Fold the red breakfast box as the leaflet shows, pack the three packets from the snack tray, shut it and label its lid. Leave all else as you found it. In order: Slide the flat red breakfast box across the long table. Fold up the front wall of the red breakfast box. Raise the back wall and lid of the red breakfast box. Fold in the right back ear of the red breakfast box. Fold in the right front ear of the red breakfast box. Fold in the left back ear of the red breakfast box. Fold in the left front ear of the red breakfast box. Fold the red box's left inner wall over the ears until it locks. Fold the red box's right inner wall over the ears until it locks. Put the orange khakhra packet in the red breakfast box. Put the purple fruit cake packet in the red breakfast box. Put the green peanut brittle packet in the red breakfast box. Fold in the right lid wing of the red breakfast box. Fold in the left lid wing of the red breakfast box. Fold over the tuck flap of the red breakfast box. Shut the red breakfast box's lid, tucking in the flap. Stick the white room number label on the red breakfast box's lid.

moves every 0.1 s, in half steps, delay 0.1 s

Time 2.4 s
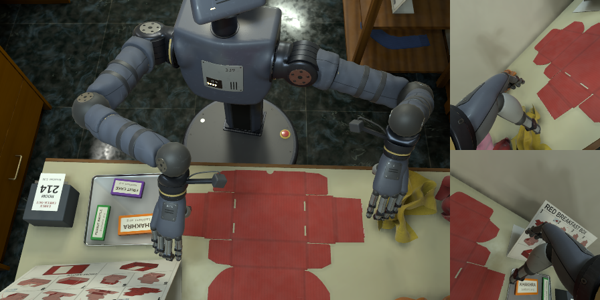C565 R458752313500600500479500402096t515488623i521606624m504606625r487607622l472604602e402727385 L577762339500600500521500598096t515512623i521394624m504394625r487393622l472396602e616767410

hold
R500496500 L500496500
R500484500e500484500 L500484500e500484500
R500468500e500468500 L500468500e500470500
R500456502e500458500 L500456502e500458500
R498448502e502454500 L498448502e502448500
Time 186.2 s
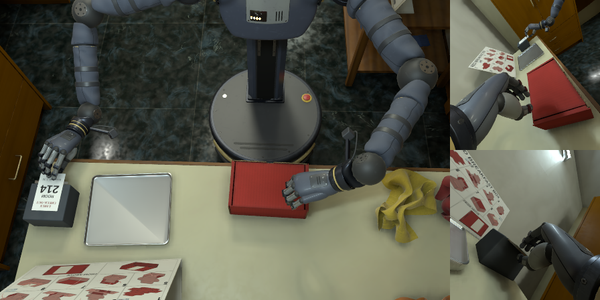C565 R356785366458541419497410456011t516531624i521558625m504558625r487559622l473560610e379745483 L530769343479598499598521506016t515469625i521438625m504438625r488437622l473435609e607735407

Rt499504500i500495500m500495500r500495500l500494500
Rt499504500i500495500m500495500r500495500
Rt500504500i500500499m500496500r500496500
Rt500504500i500501499
R500498500t500501500i500498499r500497500l500498500
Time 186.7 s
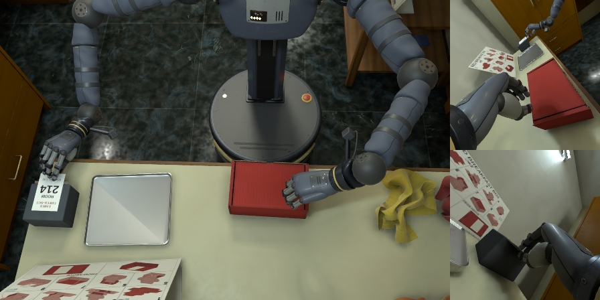C565 R356785365458541419497410456001t515537624i521554626m504551626r487552622l473553610e379745482 L530769343479598499598521506016t515469625i521438625m504438625r488437622l473435609e607735407

R500486502t501506498i500492499m500498499r500496500l500496500
R500472504t501512495i499489497m500496497
R502462504t502516494i499489496m501495497
R501456506
R501444508t501514495m501494498
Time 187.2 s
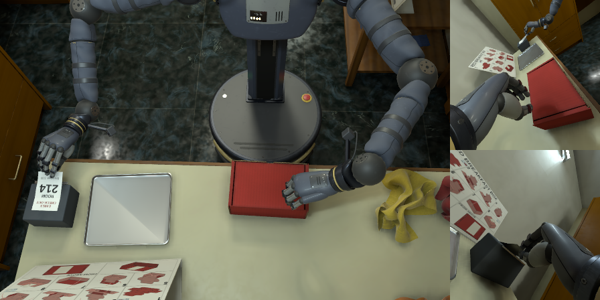C565 R356779366458541419497410456000t516540623i521551625m504551625r487547622l473549610e379742484 L530769343479598499598521506016t515469625i521438625m504438625r488437622l473435609e607735407

R503436508t500508497i499494498m500495498
R520434506
R544442504
R572464503498502500500m500496498
R593486498
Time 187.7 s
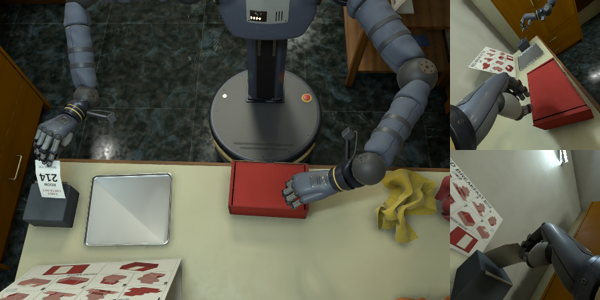C565 R363763368458541419497410456000t516540623i520551626m504550625r487547622l473549610e377731489 L530769343479598499598521506016t515469625i521438625m504438625r488437622l473435609e607735407

R603498495t500510497i500493497
R605498496t500509497
R605498498i500494498
R605500498498500502500e507540469
R603500495
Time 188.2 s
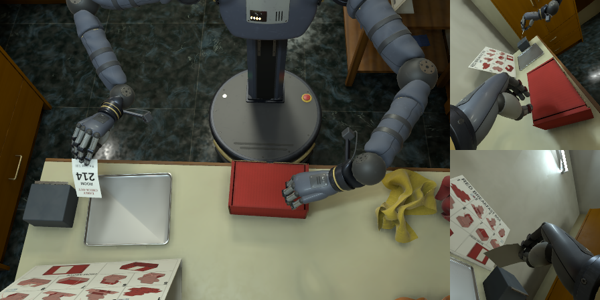C565 R391762367457540419497410457000t516540624i521551626m504550625r487547622l473549610e378737485 L530769343479598499598521506016t515469625i521438625m504438625r488437622l473435609e607735407

R603498495500502500500
R605500498
R605500498498500500500
R603500495
R605500496e544566440
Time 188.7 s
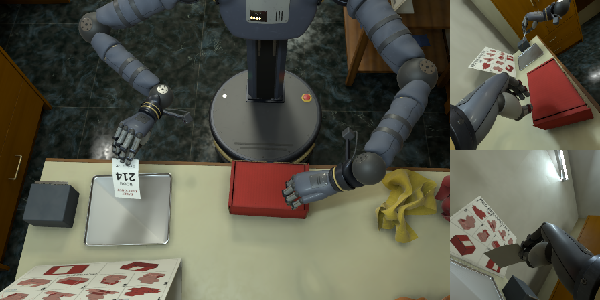C565 R419762366456539419497409458000t516539624i521551626m504550625r487547622l473549610e383753473 L530769343479598499598521506016t515469625i521438625m504438625r488437622l473435609e607735407

R605500496500500500500e552564437
R605498496e560562435
R605498498498502500500e568560436
R603500497e576556437
R603500495e582550441
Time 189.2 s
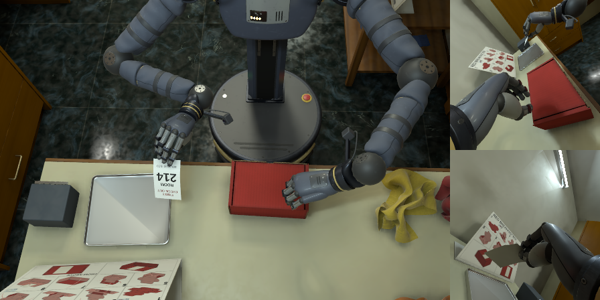C565 R448762365455539419496409459000t516539624i521551626m504550625r487547622l473549610e398770456 L530769343479598499598521506016t515469625i521438625m504438625r488437622l473435609e607735407

R605500496e586544444
R605498498t499509497e589536446
R603498497e593530450
R603500497500502500500e596524457
R603500497e600518459
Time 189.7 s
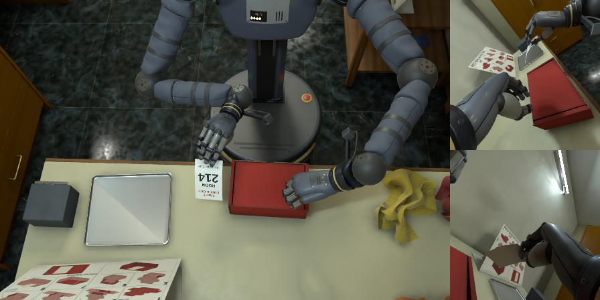C565 R477762364455538420496409459000t515539624i521551626m504550625r487547622l473549610e422782441 L530769343479598499598521506016t515469625i521438625m504438625r488437622l473435609e607735407

R605498498e600512465
R605500498498500502500e599508471
R599502497e597502477
R591508498500500500500e586500486
R558524499t499511496i499493497m501495497e556504499
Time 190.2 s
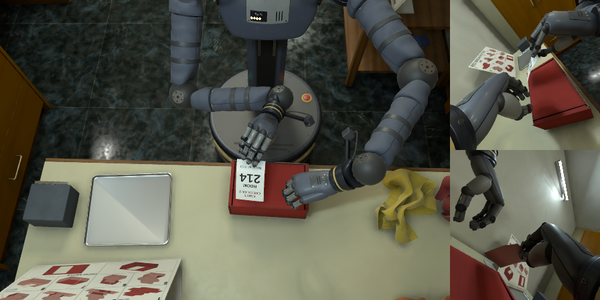C565 R505762363453537420496408460000t515539624i521551626m504550625r487547622l473549610e449785432 L530769343479598499598521506016t515469625i521438625m504438625r488437622l473435609e607735407

R526540500t499512496i499492497e523510508
R506542503502500498500t499511496i499493497e505512512
R499536506506500499500t498509497i499494498m500496498
R501532508512500499500
R501528508516500499500
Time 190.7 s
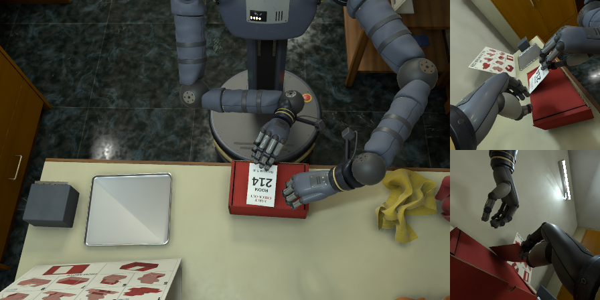C565 R510772364453540421495410457000t515540624i521551626m505550625r487547622l473549610e457787433 L530769343479598499598521506016t515469625i521438625m504438625r488437622l473435609e607735407

R501522508516500497500
R499520508516498497500
R499512506
R500504502
hold
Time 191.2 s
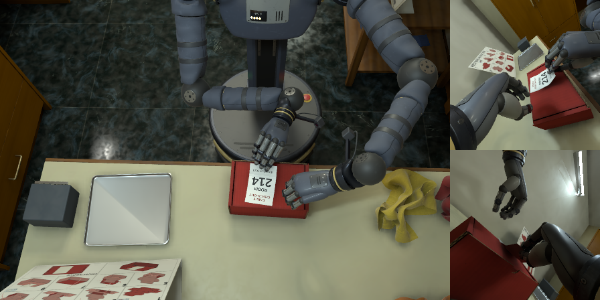C565 R511777366454550426494416446000t515539624i520551626m504550625r487547622l473549610e457790436 L530769343479598499598521506016t515469625i521438625m504438625r488437622l473435609e607735407

hold
hold
hold
R498498500
hold
hold
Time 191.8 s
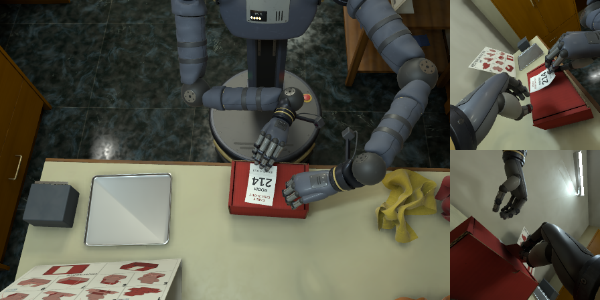C565 R511777366454550426494416446000t515539624i520551626m504550625r487547622l473549610e457790436 L530769343479598499598521506016t515469625i521438625m504438625r488437622l473435609e607735407

hold
R498484496490500501500
R499470490480500502500
R497464490480498502500
R495462491484494503500e482484482
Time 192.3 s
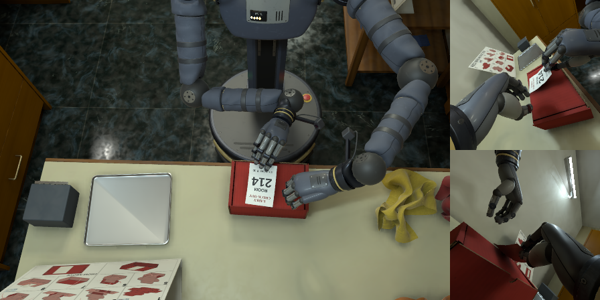C565 R510773364454542422496411455000t515539624i520551626m504550625r487547622l473549610e457789435 L530769343479598499598521506016t515469625i521438625m504438625r488437622l473435609e607735407

R492462499492486503500
R491470505498480504500
R493496505500486502500
R498522504
R502532504504500498500
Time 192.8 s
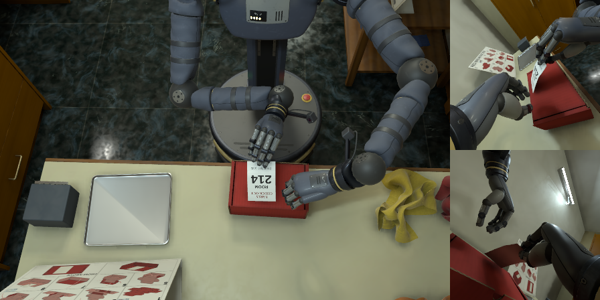C565 R509767364462537415502409459000t515539624i520551626m504550625r487547622l473549610e449786433 L530769343479598499598521506016t515469625i521438625m504438625r488437622l473435609e607735407

R501530506508500499500
R501526508512500499500
R499522508514500499500
R501522508514500497500
R501520506514500497500e502502502
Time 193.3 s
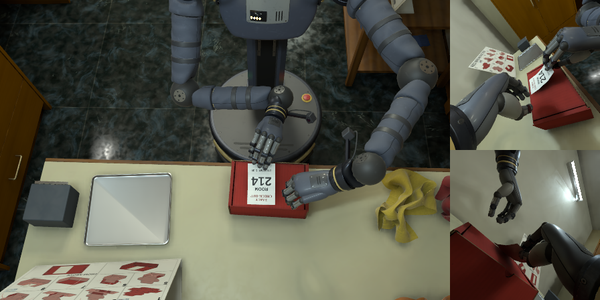C565 R509775366463545419501413451000t515539624i520551626m504550625r487547622l473549610e449789436 L530769343479598499598521506016t515469625i521438625m504438625r488437622l473435609e607735407

R502510504510500499500
R500502502
hold
hold
L482506504501500494500
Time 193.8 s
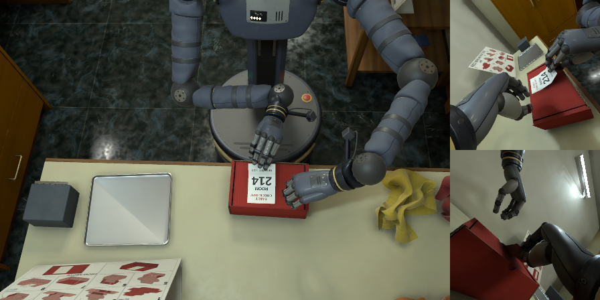C565 R509777367463550422501416446000t515539624i520551626m504550625r487547622l473549610e449789437 L530769343479598499598521506016t515469625i521438625m504438625r488437622l473435609e607735407

L459514508501502488500
L437520512502504482500e454484480
L426524515502504478500e442478477
L428528515502504480500e438486478
L441532513501502484500e447492485
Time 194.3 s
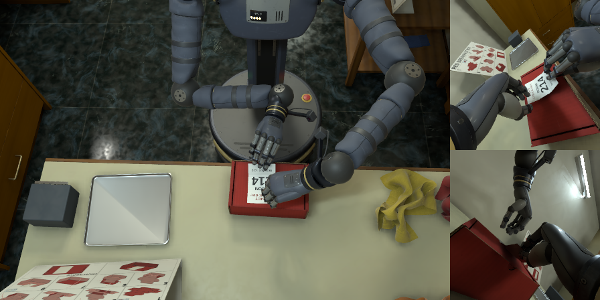C565 R509777367463550422500416446000t515539624i520551626m504550625r487547622l473549610e449789437 L516774346494600501600506504016t515469625i521438625m504438625r488437622l473435609e597732403

L465534507501500490500e465504491
L486532503500500496500
L498528502
L502522502
L502516500
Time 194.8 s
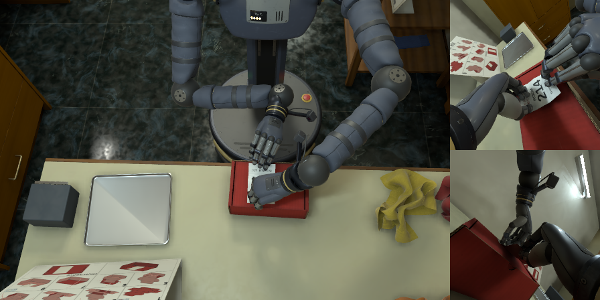C565 R510777367463550422501416446000t515539624i520550626m504550625r487547622l473549610e449789437 L510782347499600502600500503016t515469625i521438625m504438625r488437622l473435609e589734401

hold
hold
Rt499505498i500497499m500498499
Rt501500500i500501500m500499500
Rt500498500i500502500m500502500r500502500l500502500 Lm500499501
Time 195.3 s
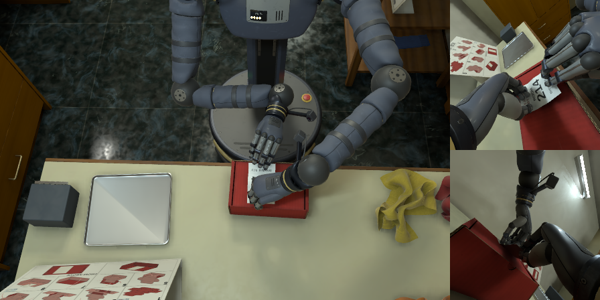C565 R510777367463550422501416446000t515539624i521551626m504550625r487547622l473549610e449789437 L510782348500600501600500503016t515469624i521438625m504438625r488437622l473435609e589734401

Rt500497500i500503500m500503500r500503500l500503500
Rt500496500i500504500m500505500r500505500l500505500
Rt500492500i500511500m500510500r500512500l500512500
Rt500487500i500513500m500512500r500516500l499517500
Rt500487500i500510500l500511500 Lm500498501
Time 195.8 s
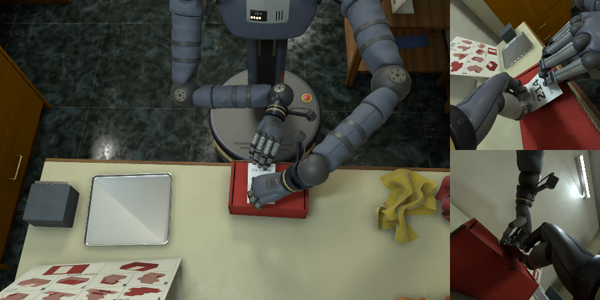C565 R510777367463550422501416446011t515532624i520558626m504558625r487556621l473558610e449789437 L510782348500600501600500503016t515469624i521438625m504438625r488437622l473435609e589734401

Rt499490500l500507500
hold
R499500506
R500500518 Lt500501500
R501500530t497499500 Lm500498502
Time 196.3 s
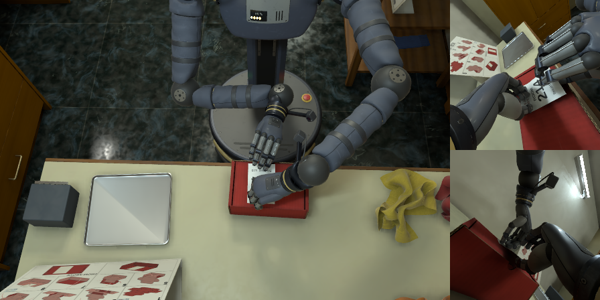C565 R509777367463550422501416446029t517521624i521566626m504565625r487566622l473568610e449789437 L510782347500600501600500503016t516469624i521438625m504438625r488437622l473435609e589734401

R497498532t499504500 Lt499501500
R483494527t500508500 Lm500497502
R466484519
R449476513e453492504 L504506504
R435474512e439488506 L505488512
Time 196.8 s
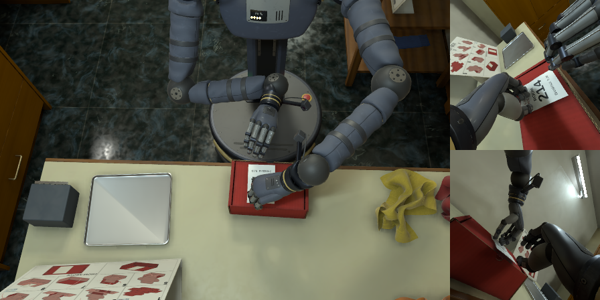C565 R505774375463550422501416446023t515527624i521566626m504565625r487566622l473568610e446791440 L510782348499600501600501503016t515469624i521438625m504438625r488437622l473435609e589734401

R423474509e428486513 L503482528t499500500
R413476506e418480519 L504492549t500499500
R407476504e411474524 L504512547m500502499
R407476504e411470530 L502526522
R420480501e423470529 L500524504
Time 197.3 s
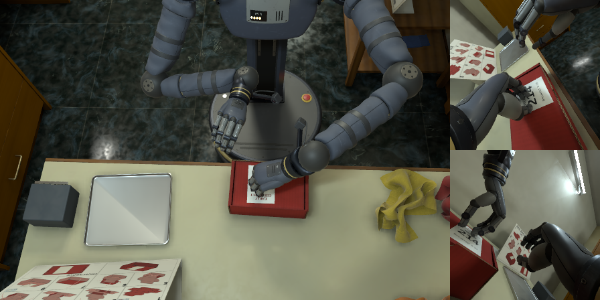C565 R482767377463550422501416446022t515528624i521566626m504565625r487566622l473568610e425786444 L511781356500600501600500503016t515468624i521438625m504437626r488437622l473435609e596733403

R438484500e441474525 L502518500
R462492499e464482517 L504506502
R486498497 L503486508
R498500498 L504480524t501501500
L504488547
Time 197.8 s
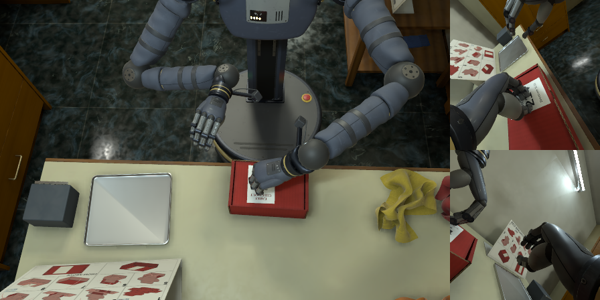C565 R470765377463550422501416446022t515528624i521566626m504565625r487566622l473568610e411780449 L511780358500600502600500503016t515468624i521438625m504438626r488437622l473435609e597733403

L504510549
L502526526
L502526504
L500514500
L502514500t500499500
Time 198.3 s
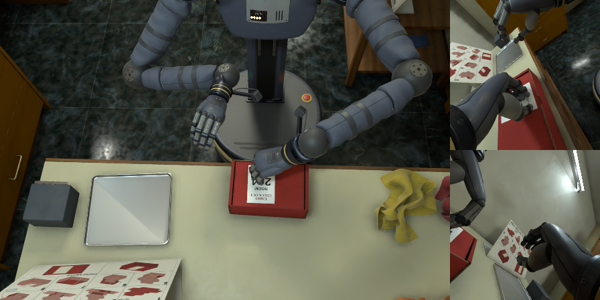C565 R470764377463550422501416446022t515528624i521566626m504565625r487566622l473568610e412780449 L511782365499600501600501503016t515469624i521438625m504439625r488437622l473436609e602734405

hold
hold
Lm500498501
hold
R500502496 Lt500499501
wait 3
Lt499500500
L500512500t499504500i500497500m500495501r500497500l500496500e498494498
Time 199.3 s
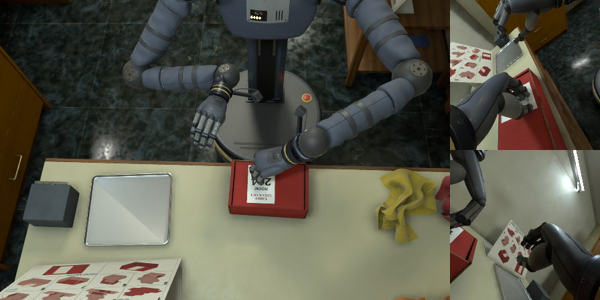C565 R470764377463550422501416446022t515528624i521566626m504565625r487566622l473568610e412780449 L512782365500600501600500503015t515468625i521438625m504438625r488437622l473436609e602734405

L502494500t499514499i500488500m500485500r500490500l500488500e500486498
L508472499t500522499i500484500m500482500r500487500l499484500e508488503
L532458497500492504500t500517499i500487500m500482499r500489500l500487500e537482515
L565458496497482508500t501507500m500494500r500492500e566482530
L587466494497476510500m500500501
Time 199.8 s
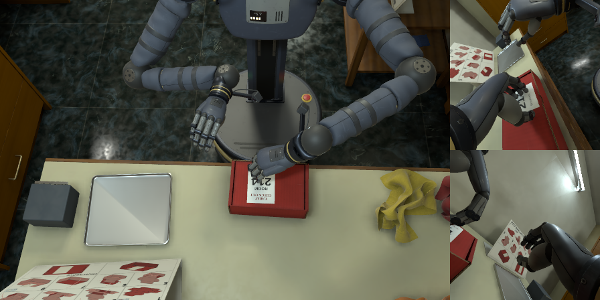C565 R470765377463550422500416446022t515528624i521566626m504565625r487566622l473568610e412780449 L514777365499600501600501506049t515486624i521423625m504420625r488425622l472420610e606730406

L595472493497474510500t500498500m500503500
L595476495497474510500m500502500
L593476494497476510500t500499500
L593476494497476510500
L589478494497476510500e557492559
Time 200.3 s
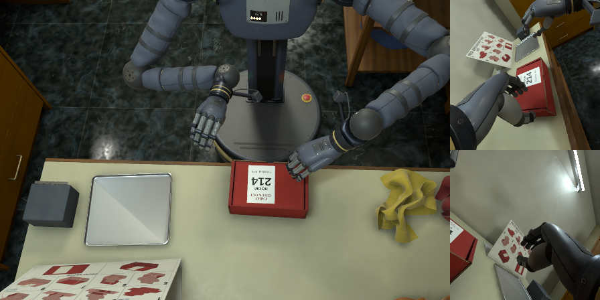C565 R470765377463550422501416446022t515528624i521566626m504565625r487566622l473568610e412780449 L539769363490599497595511529050t515486624i521421625m504420625r488421622l473418610e628730420

L571482494497480508500
L549488496498486504500
L524494498
hold
hold
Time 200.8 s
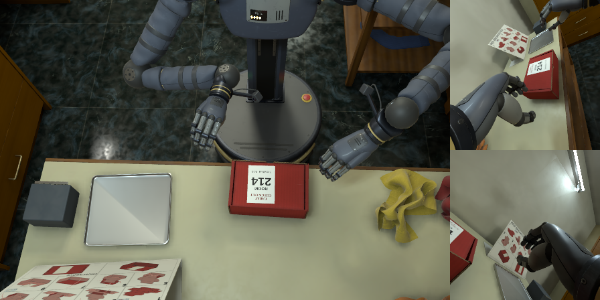C565 R470765377463550422501416446022t515528624i521566626m504565625r487566622l473568610e412780449 L556765362485599492589517543050t515486624i521421625m504421625r488420622l473418610e638728432

L500500500500500500500
hold
hold
hold
hold
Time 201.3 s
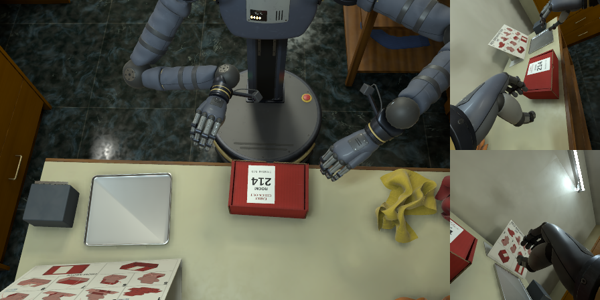C565 R470765377463550422501416446022t515528624i521566626m504565625r487566622l473568610e412780449 L556765362485599492589517543050t515486624i521421625m504421625r488420622l473418610e638728432

hold
hold
hold
hold
hold
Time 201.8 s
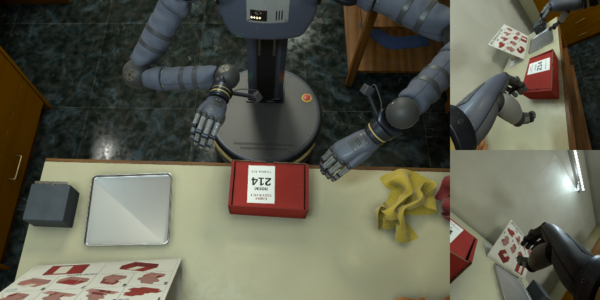C565 R470765377463550422501416446022t515528624i521566626m504565625r487566622l473568610e412780449 L556765362485599492589517543050t515486624i521421625m504421625r488420622l473418610e638728432

done
